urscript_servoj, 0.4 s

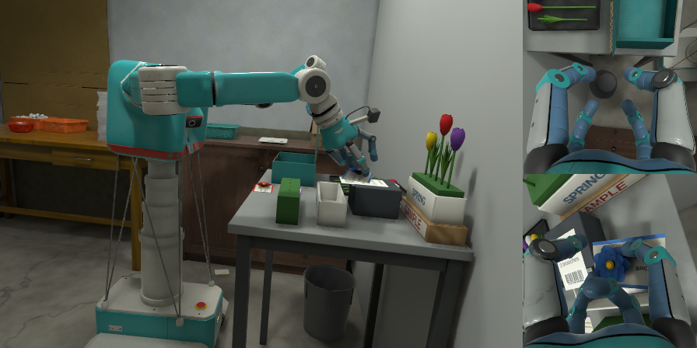R joints 55 77 -42 79 -90 58 -1, 619 -472 912, 59 20 -79, -77 -17 -62, 9, tips 0 -40 123, 26 0 125, 0 -17 79, -27 0 125. L joints 80 45 -35 70 -85 98 -96, 580 180 1021, 7 -49 -87, -76 -59 28, 45, tips 0 29 123, 29 0 123, 0 -29 123, -29 0 123. Torso joints 343. Base. Camera 444 -1220 1043, -5 98 -21, 100 7 6
servoj([0.9656, 1.3402, -0.7295, 1.3847, -1.5768, 1.0062, -0.0208]) # right
rq_move(236) # right
set_thumb([0.000, -0.040, 0.123]) # right
set_index([0.026, 0.000, 0.125]) # right
set_middle([0.000, -0.017, 0.079]) # right
set_ring([-0.027, 0.000, 0.125]) # right
servoj([1.4039, 0.7828, -0.6047, 1.2219, -1.4877, 1.7069, -1.6752]) # left
rq_move(164) # left
set_thumb([0.000, 0.029, 0.123]) # left
set_index([0.029, 0.000, 0.123]) # left
set_middle([0.000, -0.029, 0.123]) # left
set_ring([-0.029, 0.000, 0.123]) # left
set_torso([0.343])
set_base([0.000, 0.000, 0.0000])

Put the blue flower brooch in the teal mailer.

servoj([0.9368, 1.5447, -0.7097, 1.8944, -1.7088, 1.0693, 0.6350]) # right
set_thumb([0.000, -0.040, 0.124]) # right
set_index([0.021, 0.000, 0.124]) # right
set_ring([-0.022, 0.000, 0.124]) # right
rq_move(163) # left
set_thumb([0.000, 0.029, 0.124]) # left
set_index([0.030, 0.000, 0.123]) # left
set_middle([0.000, -0.030, 0.123]) # left
set_ring([-0.030, 0.000, 0.123]) # left
set_base([0.000, 0.000, 0.0001])
